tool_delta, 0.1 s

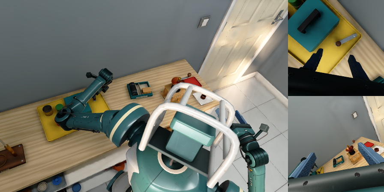R 451 692 475, -25 7 97, 91 36 21, 110. L -166 1006 773, -29 94 16, 49 1 87, 67. Base. Camera 1129, 10 79 61, 99 -12 0

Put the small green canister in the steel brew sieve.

R500500500 L534458515503501492500
